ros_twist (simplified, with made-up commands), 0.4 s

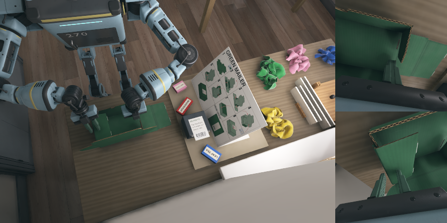R 523 -51 94, 49 18 -85, -12 98 14, 28. L 491 155 69, 7 1 -100, -12 99 0, 0. Base. Camera 862 177 1095, -34 13 -93, 20 98 7

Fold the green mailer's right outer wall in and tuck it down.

right_twist: {linear: {x: 0.001, y: 0.000, z: 0.000}, angular: {x: 0.00, y: 0.00, z: 0.00}}
right_gripper: {position: 0.028}
left_twist: {linear: {x: 0.000, y: 0.000, z: 0.000}, angular: {x: 0.00, y: 0.00, z: 0.00}}
left_gripper: {position: 0.000}
cmd_vel: {linear: {x: 0.000, y: 0.000}, angular: {z: 0.000}}
